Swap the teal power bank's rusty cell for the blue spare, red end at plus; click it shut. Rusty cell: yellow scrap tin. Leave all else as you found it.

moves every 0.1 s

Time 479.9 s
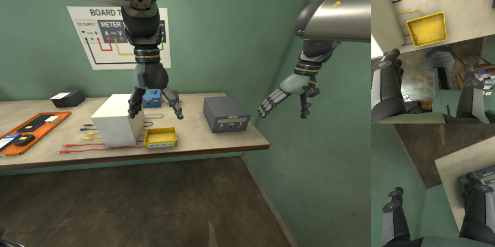C537 R595566351501600500402501519126t500425645i523574647m500574647r477574647e588500275 L478555334500600500598500482126t500576645i523426647m500426647r477426647e422485280

R500499499 L500499499
Li500498499r500498499
Li500490495r500490495
Li500486493r500486493
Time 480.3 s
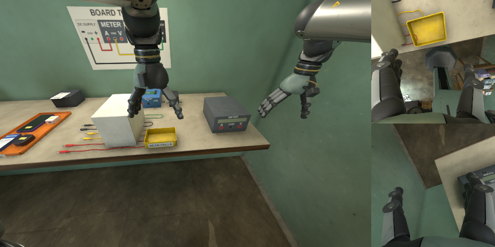C537 R595566351501600500402501519126t500425645i523574647m500574647r477574647e588500275 L478554334500600500598500482126t500576645i523423645m500426647r477423645e422485280

Li500480489r500480489
Li500485491r500485491
Li500487491r500487491
Li500491493r500491493
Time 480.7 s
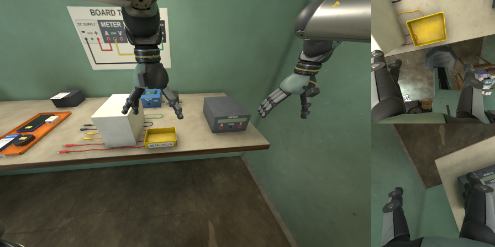C537 R595566351501600500402501519126t500425645i523574647m500574647r477574647e588500275 L478554334500600500598500482126t500576645i523401633m500426647r477401633e422485280

hold
hold
R499498498 L499498499
R499494498e499496502 L499494499e501495502
R499489499e500490502 L500489499e501489502
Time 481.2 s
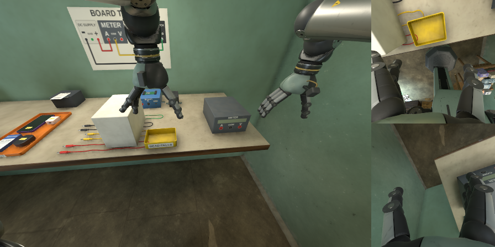C537 R595565351501600500402501519126t500425645i523574647m500574647r477574647e588500275 L477554334500600500598500482126t500576645i523398630m500426647r477398630e422485280

R500483499e500485502 L500484499e501484502
R500479499e498482503 L500480498e502481502
R500474499e495479503 L500474499e503478500
R499473498e494479503 L499473499e504477499
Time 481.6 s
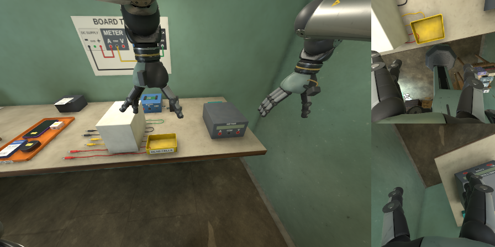C537 R595564351501600500402501519126t500425645i523574647m500574647r477574647e587501275 L478553334500600500598500482126t500576645i523398630m500426647r477398630e422486280

R499476498e496480503 L499476499e503479500
R500479499e498481503 L500479499e502480502
R500480499e499481503 L500480499e502480502
R499479499e498481503 L500479499e502480502
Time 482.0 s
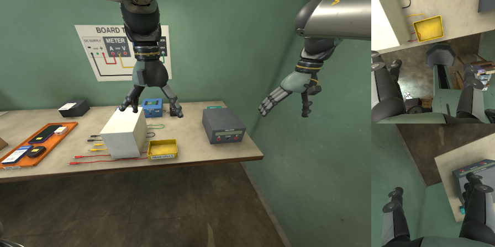C537 R595564351501600500402501519126t500425645i523574647m500574647r477574647e587500275 L478553334500600500598500482126t500576645i523398630m500426647r477398630e423485279

R499478499e497481503 L500478499e502480501
R500479499e499481503 L499479499e501480502
R500479499e500481502 L499479499e501480502
R500479498e499481502 L500478499e502479502
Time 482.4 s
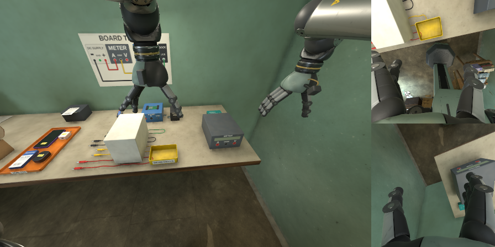C537 R595564351501600500402501519126t500425645i523574647m500574647r477574647e587500275 L477553334500600500598500482126t500576645i523398630m500426647r477398630e423485279

R499478498e497480503 L500478499e502479501
R499478499e498481503 L500478498e502480502
R499479499e499481503 L500479498e501480502
R500479499e499481502 L499479499e501480502
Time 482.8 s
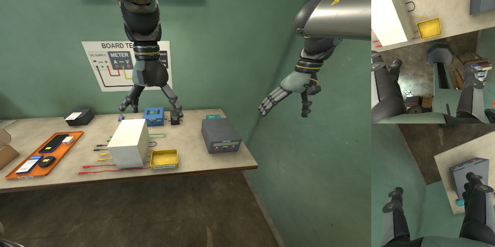C537 R595564351501600500402501519126t500425645i523574647m500574647r477574647e587500275 L478553334500600500598500482126t500576645i523398630m500426647r477398630e423485279

R500479498e498481502 L499479499e502480502
R500478498e498481503 L500479499e502480502
R499479498e498482503 L500479499e502480502
R499480499e499482503 L500480499e501480502
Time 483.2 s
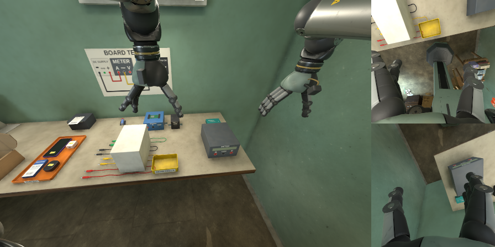C537 R594564351501600500402501519126t500425645i523574647m500574647r477574647e587500275 L478553334500600500598500482126t500576645i523398630m500426647r477398630e423485279

R500484499e502482502 L500484499e499481504
R500489498e504486502 L499488499e498486505
R500494498e501494502 L499494498e500493503
hold
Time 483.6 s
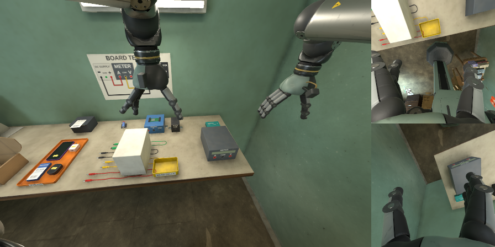C537 R595566351501600500402501519126t500425645i523574647m500574647r477574647e589500275 L477555334500600500598500482126t500576645i523398630m500426647r477398630e422485280

hold
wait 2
B503499503
B509497510
B518493519
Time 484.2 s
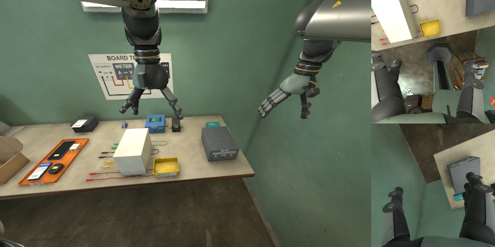C536 R595565351501600500402501519126t500425645i523574647m500574647r477574647e589500276 L478554334500600500598500482126t500576645i523398630m500426647r477398630e422485281

B527490528
R501502502 B536487537
B542485543
B548484549
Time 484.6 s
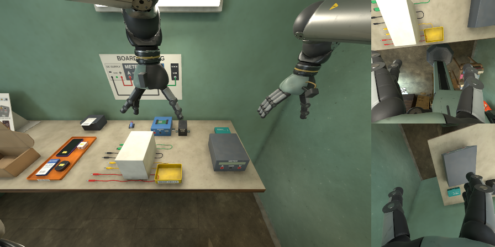C537 R595566351501600500402501519126t500425645i523574647m500574647r477574647e588500276 L478555334500600500598500482126t500576645i523398630m500426647r477398630e422485281

B551483552
B553483554
B553483555
B552483555
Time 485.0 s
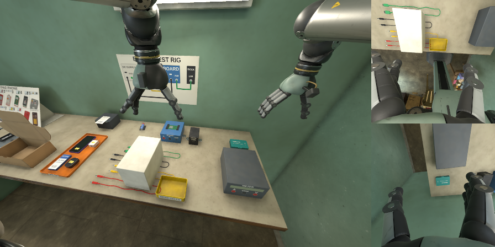C537 R595566351501600500402501519126t500425645i523574647m500574647r477574647e588500275 L477555334500600500598500482126t500576645i523398630m500426647r477398630e422485280

B549483551
B545485547
B539487541
R498498497 B531489533
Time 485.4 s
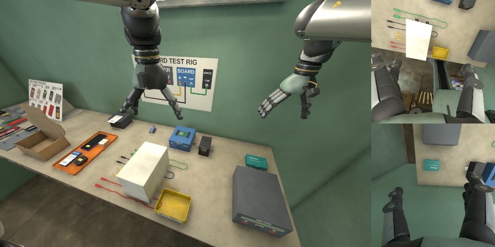C537 R595566350501600500402501519126t500425645i523574647m500574647r477574647e588500274 L477555333500600500598500482126t500576645i523398630m500426647r477398630e421485279

B524491525
B514495516
B506498507
hold
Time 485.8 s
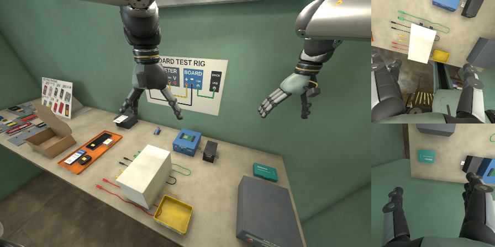C537 R594566350501600500402501519126t500425645i523574647m500574647r477574647e588499273 L477555333500600500598500482126t500576645i523398630m500426647r477398630e421485278

hold
hold
hold
hold
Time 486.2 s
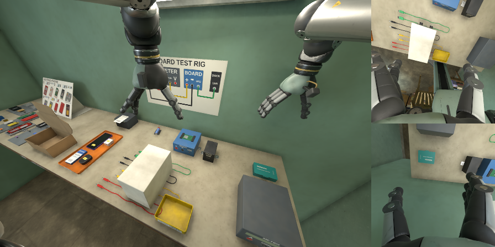C537 R595566351501600500402501519126t500425645i523574647m500574647r477574647e588500275 L477555334500600500598500482126t500576645i523398630m500426647r477398630e422485280

hold
hold
hold
B500503495
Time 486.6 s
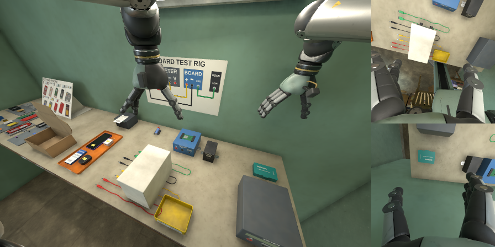C537 R595566351501600500402501519126t500425645i523574647m500574647r477574647e588500275 L477555334500600500598500482126t500576645i523398630m500426647r477398630e422485280

B502512482
L499500500 B505524464
B507533449
B509538441
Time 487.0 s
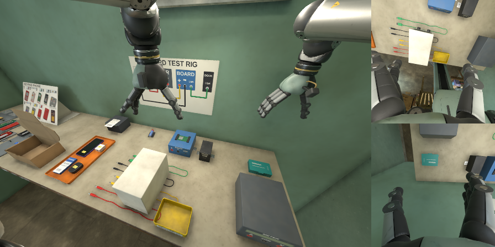C537 R594566351500600500402500519126t500425645i523574647m500574647r477574647e587500276 L477555334500600500598500482126t500576645i523398630m500426647r477398630e421485281

B508537443
B507532451
R502500498 B505521466
B502509484
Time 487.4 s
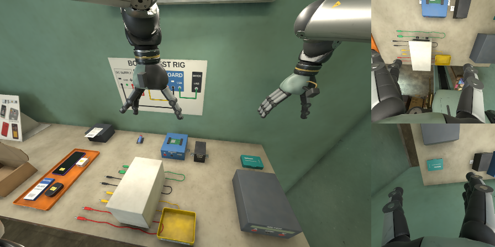C537 R595565351501600500402501519126t500425645i523574647m500574647r477574647e590500275 L478555334500600500598500482126t500576645i523398630m500426647r477398630e423485280

hold
hold
hold
hold
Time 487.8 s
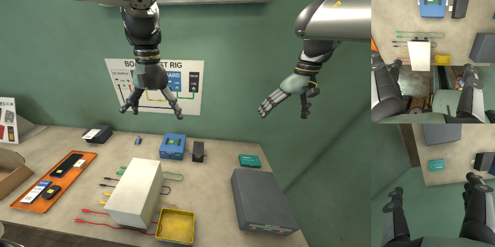C537 R595566351501600500402500519126t500425645i523574647m500574647r477574647e588500275 L477555334500600500598500482126t500576645i523398630m500426647r477398630e421485280

hold
hold
hold
hold
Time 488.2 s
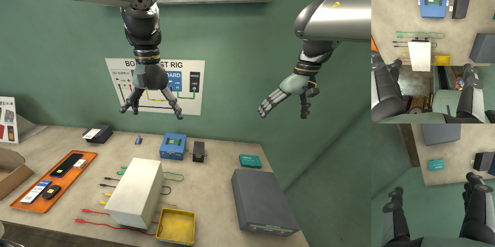C537 R595566351501600500402501519126t500425645i523574647m500574647r477574647e588500275 L477555334500600500598500482126t500576645i523398630m500426647r477398630e422485280

R501505499500494500500t500501500i500499500m500499500r500499500 L505508497499495498500t500499500m500502500
R501513502500487501500t500505500i500495500m500495500r500495500 L511519496498490496500t500495500m500505500
R501527505501478502500t500508500i500492500m500492500r500492500 L517532496497486495500t500492500m500508500
R501540506501470502500t500510500i500490500m500490500r500490500e518511501 L523540495496484494500t500490500m500509500
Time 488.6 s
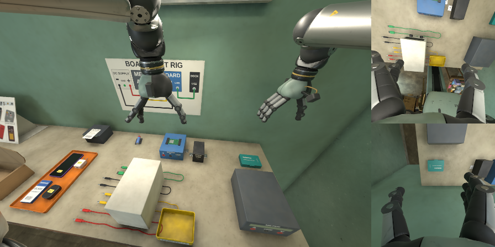C537 R595572352499600500400499500121t500429645i523568647m500568647r477568647e592502276 L482563333505600498600495495122t500571645i523398630m500431647r477398630e418490287

R501547506502466502500t500510500i500490500m500490500r500490500e519516504 L527543494495483494500t500490500m500510500
R500549504502465501500t500508500i500490500m500490500r500490500e521523508 L528543494494482494500t500491500m500510500
R499548503502465501500t500507499i500490499m500490499r500490499e521527511 L527543494494482493500t500493500m500511500
R499547503502465500500t500506499i500491499m500491499r500491499e519529512 L526543495494482493500t500494500m500509500
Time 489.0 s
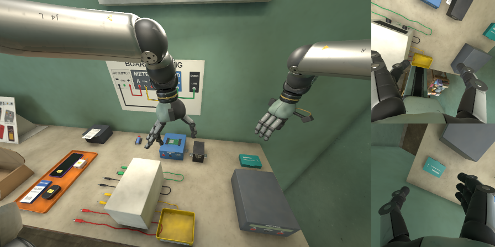C537 R595593355497600501414498450098t500440646i523556647m500556647r477556647e600510278 L494582331515599492597487522098t500560646i523398630m500444647r477398630e415502300

R499547501502465500500t500506500i500496500m500496500r500496500e517532513 L525543495493481494500t500494499m500504500
R499548501501465499500t500505500e512532512 L525544496492480494500t500493499m500503500
R500548501501466499500t500509501i500492500m500492500r500492500e509532513 L524544496491480494500t500492501i500501500m500519499r500501500
R500548500501466498500t500498500i500498500m500498500r500498500e508534513 L523545496490478493500t500503500i500499499m500501500r500499499
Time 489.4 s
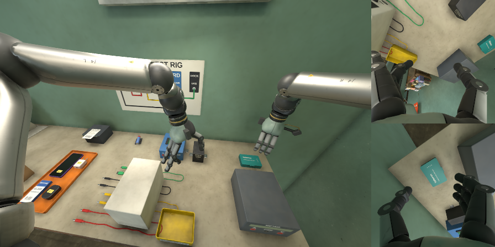C537 R595615356498600500451499413087t500446646i523550647m500550647r477550647e607524282 L506602329526595486585484551082t500553645i523399631m500453647r477399631e416516312

R501542500501470498500t500500499e506531511 L520545498490477493500t500502500m500497500
R500536499500475499500t500502499i500501500m500501500r500501500e502526510 L516547498488475493500t500499499m500495500
R500520499500485499500t500503499i500502500m500502500r500502500e499515507 L509547498486473492500i500497497m500496499r500496497
R499507499t500502500m500501500r500501500e498507504 L502546498485472492500m500498500
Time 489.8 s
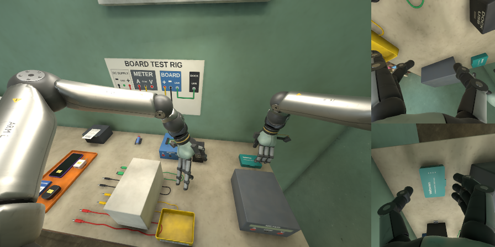C537 R595631356500600500486500401084t500448645i523549647m500549647r477549647e608534285 L513623328542589482558489581083t500553645i523399631m500452647r477399631e413535319

Ri500501500e498502502 L498538498486476493500i500497497m500498500r500499499
L496526498489483495500
L497513498494491497500
L499504499
